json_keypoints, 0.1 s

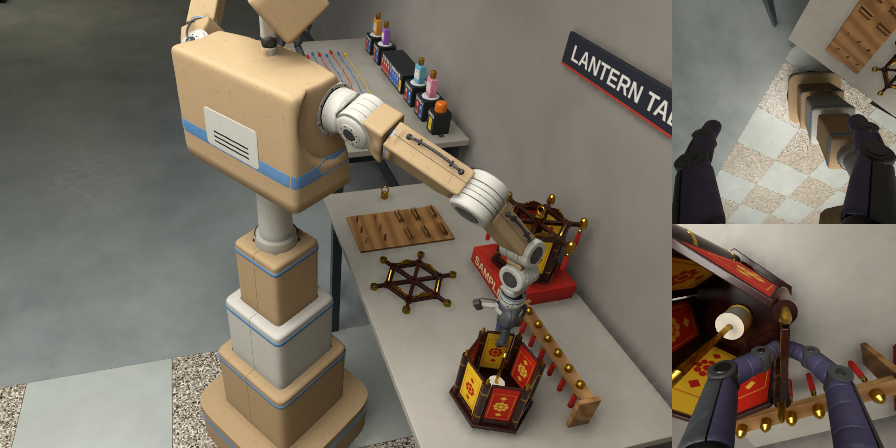R 166 -653 149, 2 0 -100, 84 54 2, 0, tips 0 -9 145, 0 7 146. L 352 280 544, 0 0 -100, 0 -100 0, 126, tips 0 75 146, 0 -74 147. Base. Camera -808 -929 1231, 60 51 -62, 67 -74 2
{"right": {"points": [163.5, -652.6, 269.2, 157.4, -658.1, 149.1, 174.2, -647.2, 149.4], "thumb": [0.0, -8.8, 145.1], "index": [0.0, 7.4, 146.1]}, "left": {"points": [352.2, 279.7, 664.5, 352.0, 206.8, 544.4, 351.9, 352.9, 544.6], "thumb": [0.0, 74.6, 146.0], "index": [0.0, -74.0, 146.6]}, "base": [0.0, 0.0, 0.000]}

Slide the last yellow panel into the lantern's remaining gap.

{"right": {"points": [163.5, -652.8, 262.9, 157.4, -658.3, 142.7, 174.2, -647.4, 143.1], "thumb": [0.0, 10.2, 134.8], "index": [0.0, -21.6, 129.0]}, "left": {"points": [352.0, 279.8, 664.5, 351.8, 206.8, 544.5, 351.6, 352.9, 544.6]}}
